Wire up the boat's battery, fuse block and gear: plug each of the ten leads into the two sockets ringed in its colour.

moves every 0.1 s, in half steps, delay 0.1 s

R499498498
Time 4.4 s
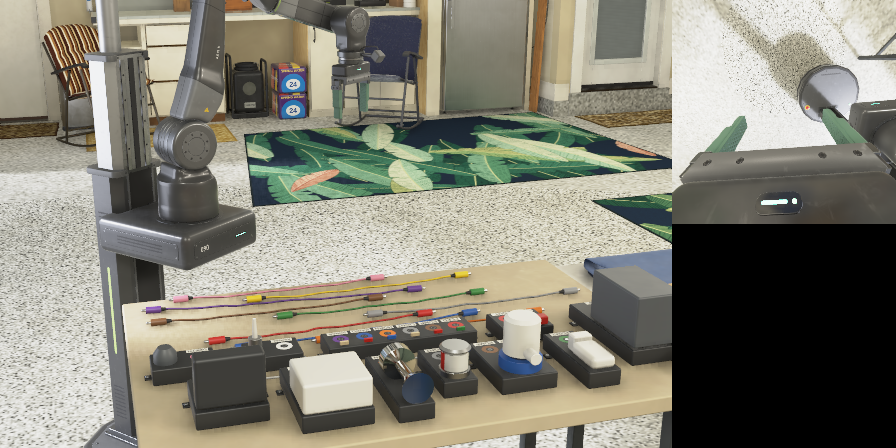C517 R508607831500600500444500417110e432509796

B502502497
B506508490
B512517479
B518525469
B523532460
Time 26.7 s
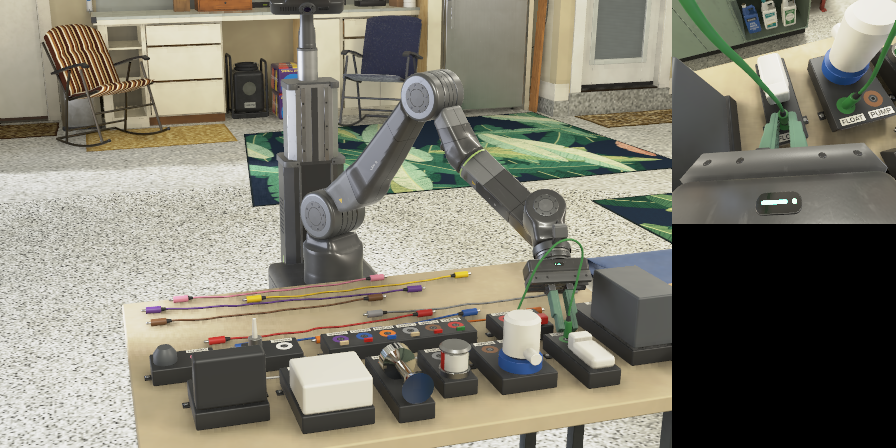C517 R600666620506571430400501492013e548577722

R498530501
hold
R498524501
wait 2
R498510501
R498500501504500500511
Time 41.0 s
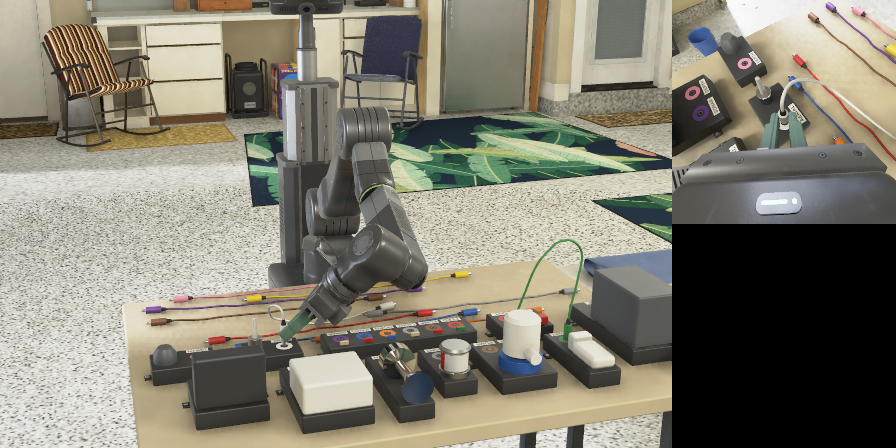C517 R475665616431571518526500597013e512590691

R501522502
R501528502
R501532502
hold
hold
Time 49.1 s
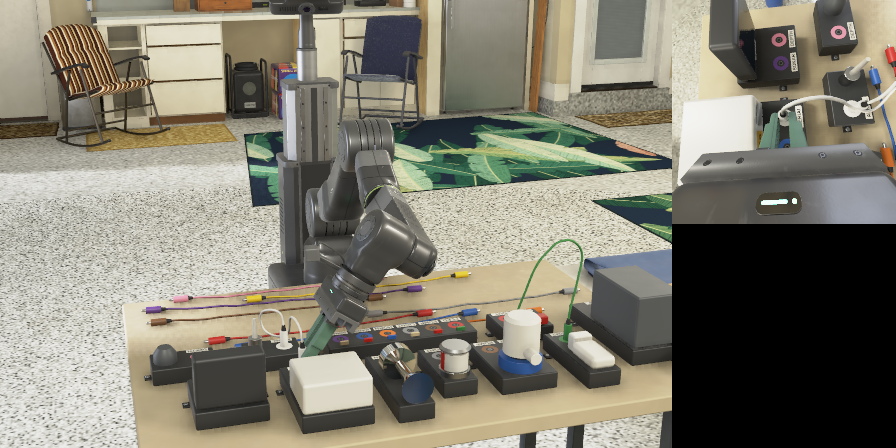C517 R485663589445582486474500597013e513595687

hold
R499502503
R497506503
R497512503
R499516503
R501518502
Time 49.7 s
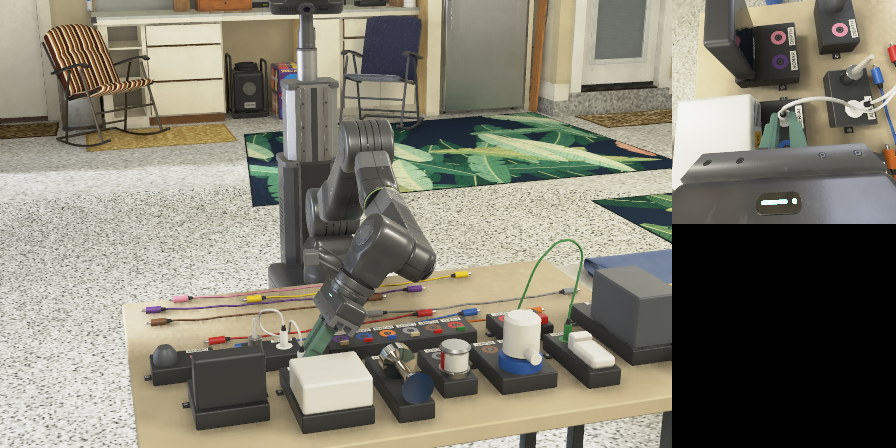C517 R484665589445582486474500597013e513596687

R501520502
R501526502
R501530502
R499530503
hold
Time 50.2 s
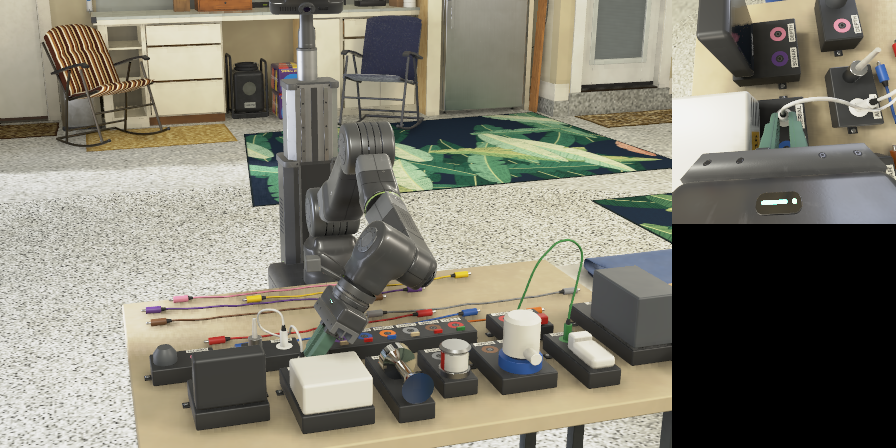C517 R484667589444581485474500597013e513597686

hold
R499510503
R499500503503500497511
R499496503
hold
R500496504499500498500
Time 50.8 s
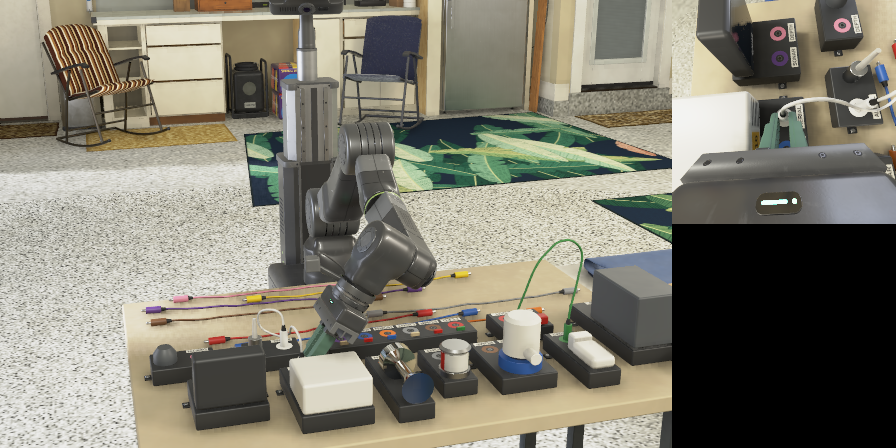C517 R484667589445582486474499597024e513597686

hold
R501498502
hold
hold
hold
R516474507
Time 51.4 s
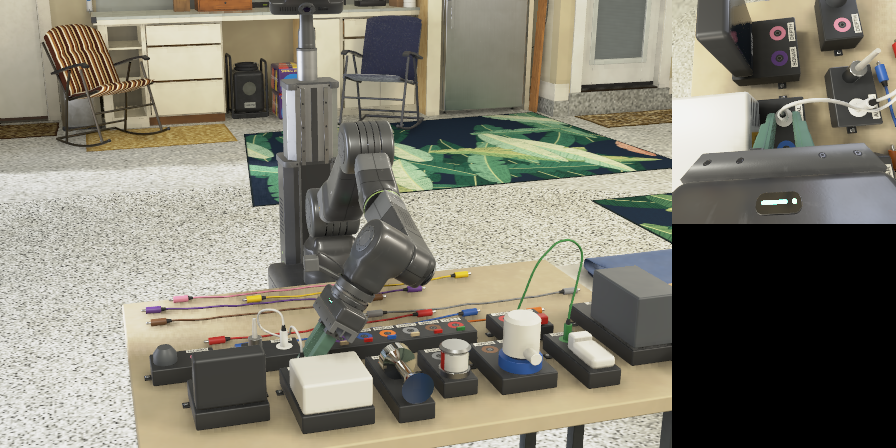C517 R484667589445582485474500597024e513596686

R532448511
R549426515
R556416521
R557406535501494497500
R555410551502486495500
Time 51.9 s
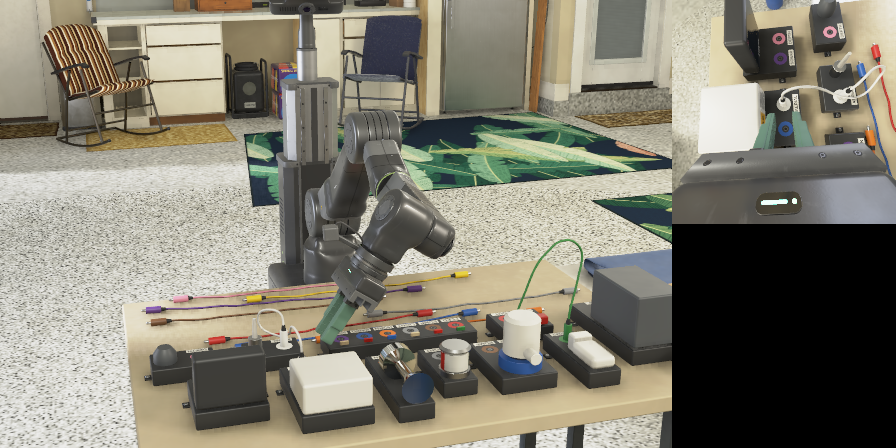C517 R494652592445582485474500597024e517591691

R538430558506468487500
R521456558509450479500
R508472557514440475500
R504480554517438478500
R501486551518438480500
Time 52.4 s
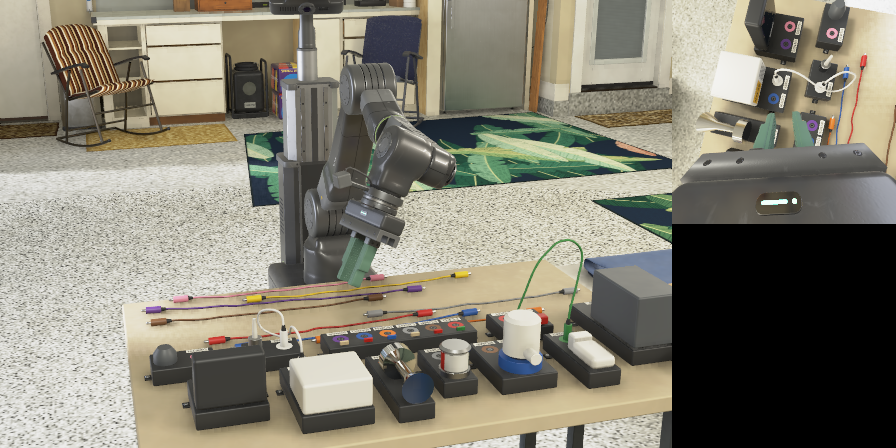C517 R503636607465590475442500581024e513570712

R500490554520438481500
R496492555524440484500
R494494554525438488500
R492498555527438492500
R492500555528438495500
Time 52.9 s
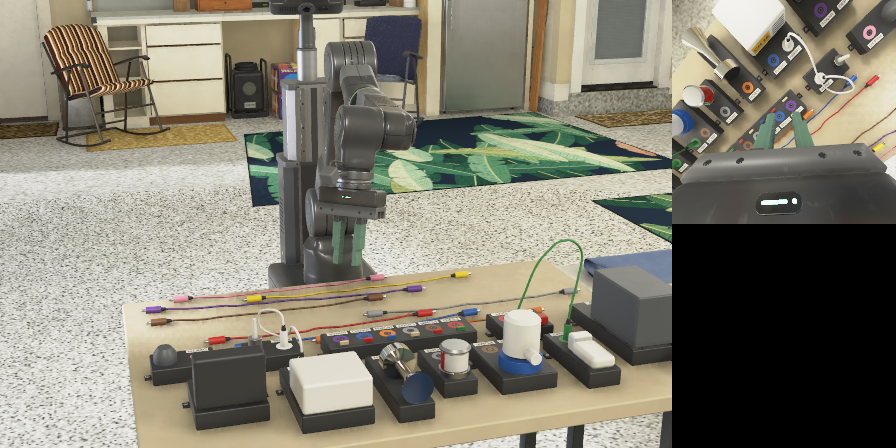C517 R502634621494598482406500535024e505561723

R492500555527438498500
R490500556528438500500
R488502556527438504500
R489502554526438507500
R492502555526438511500
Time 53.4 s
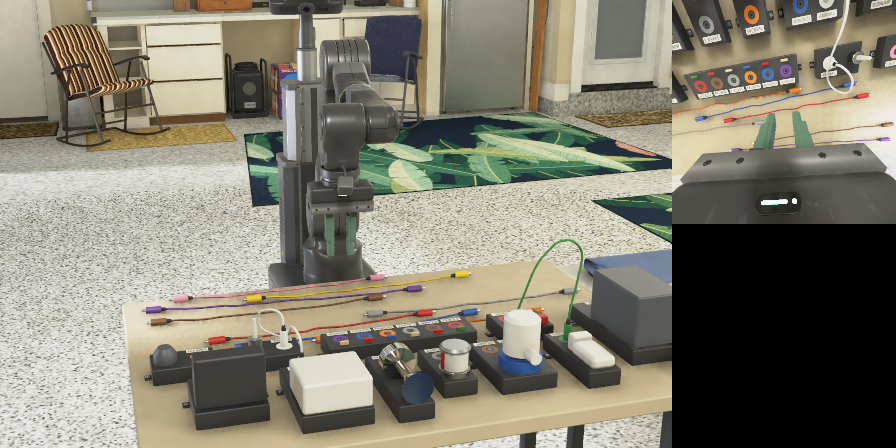C517 R500634636498600507403500476024e503561723

R490504556525440514500
R492504555522440517500
R496506549520438518500
R505508524519438520500
R512512493516438524500
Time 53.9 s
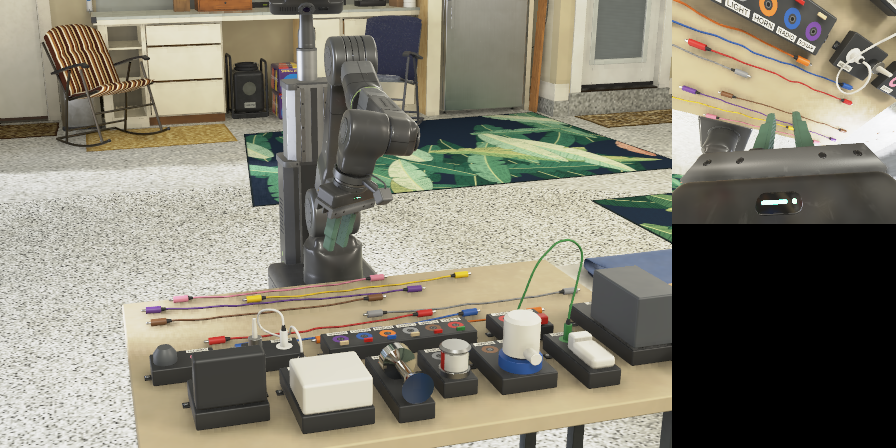C517 R497636651472594522438500422024e508559727

R516518470512438525500
R512522461510440526497
R504530462506440526500
R496540467502438527500
R489550472500438526500
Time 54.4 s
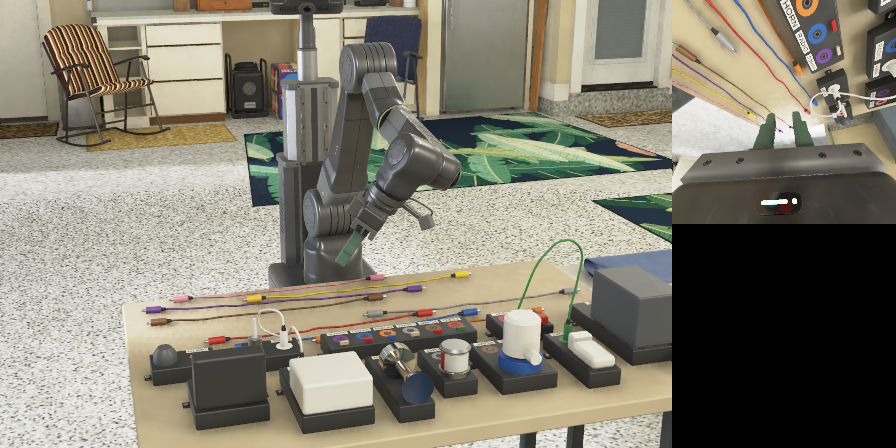C517 R500642643444583508486500401021e516563723

R482560477497442525500
R474576482496462517500
R465586488497482508500
R467578492
R474558495499498498500
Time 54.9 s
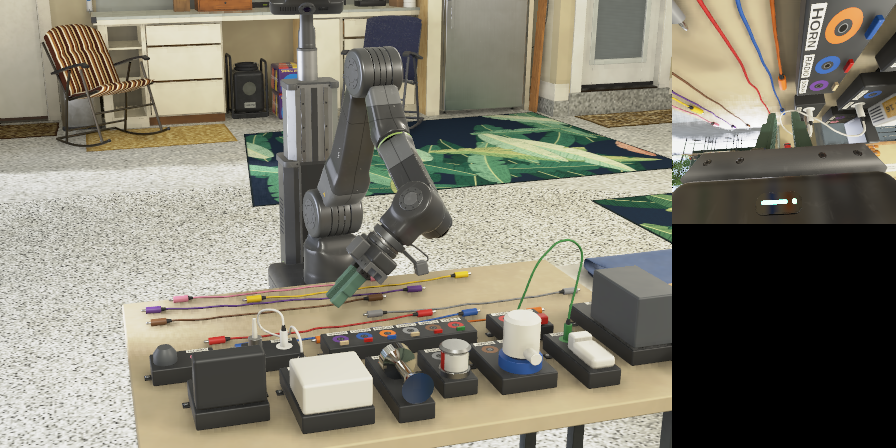C517 R495660637432571481528500404021e518566720

R487532499
hold
hold
hold
hold
R499498503500500500497
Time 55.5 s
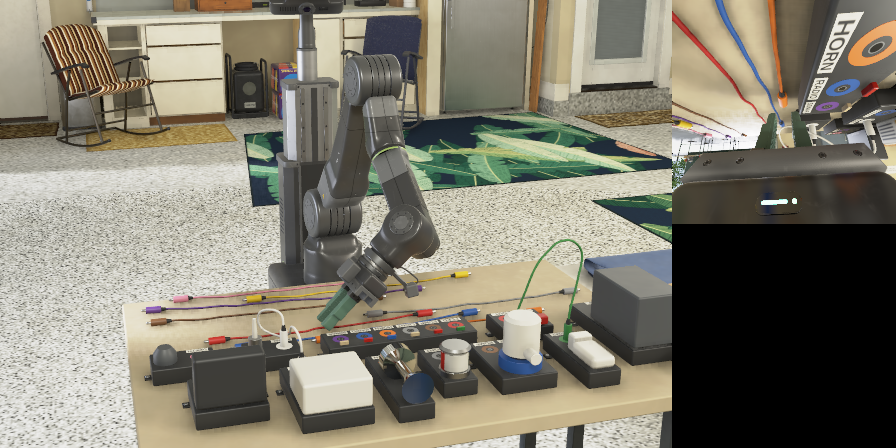C517 R491669636433571480529500404021e517568716

hold
R499502503498502501500
R499510503499504503500
R499518503501506502500
R498520501
R498516501
R499512503
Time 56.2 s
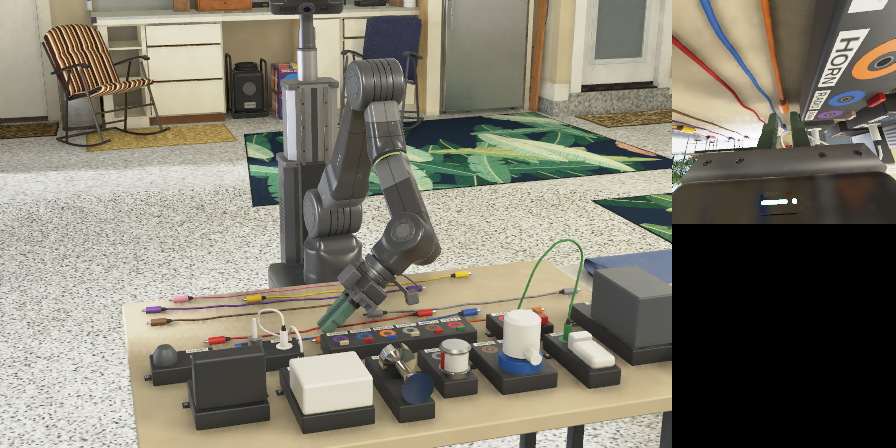C517 R491672636431570482526500403018e518570713

R499508503
hold
hold
hold
R501502502
R501506502
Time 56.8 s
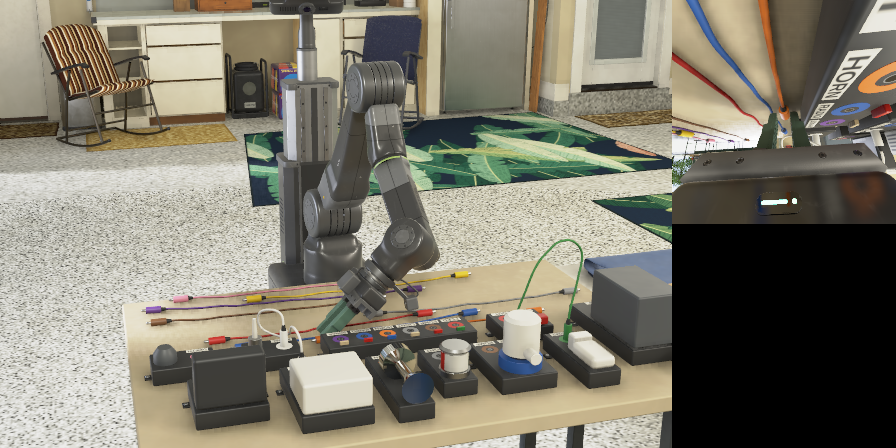C517 R491674636431570482526500403018e518571712

hold
R499502503
R499502503500500500482
hold
hold
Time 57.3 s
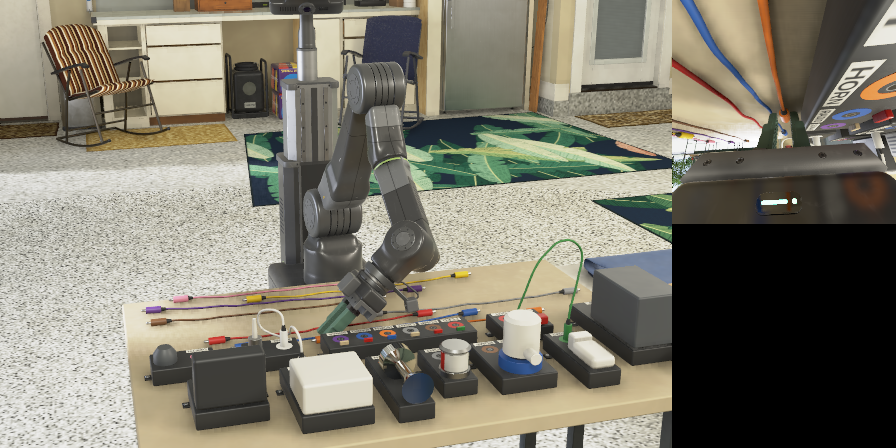C517 R491675636431570482526500403018e519571711

hold
R500500500
hold
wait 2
R500476500500500494500
R503452501502502484500
